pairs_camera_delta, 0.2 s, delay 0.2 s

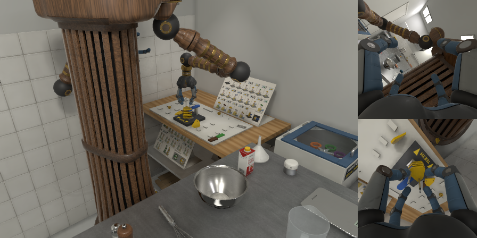R 54 -124 1841, 2 90 44, -62 -34 71, 58, tips 0 -39 179, 41 0 179, 0 39 179, -41 0 179. L -251 -431 1647, 65 2 -76, 1 -100 -1, 138, tips 0 79 179, 78 0 179, 0 -79 179, -78 0 179. Base. Camera 1714, -2 -90 -44

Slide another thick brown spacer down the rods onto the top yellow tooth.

R: position x=+22 y=-22 z=-60 rotation rx=-0.3 ry=+7.3 rz=+3.7 grip=-5 thumb thumb_x=+0 thumb_y=+1 thumb_z=+0 index index_x=-4 index_y=+0 index_z=+0 middle middle_x=+0 middle_y=-3 middle_z=+0 ring ring_x=+4 ring_y=+0 ring_z=+0 | L: position x=+0 y=+0 z=+0 grip=+1 thumb thumb_x=+0 thumb_y=+0 thumb_z=+0 index index_x=+0 index_y=+0 index_z=+0 middle middle_x=+0 middle_y=+0 middle_z=+0 ring ring_x=+0 ring_y=+0 ring_z=+0 | base forward=+0 left=+0 turn_left=+0.0
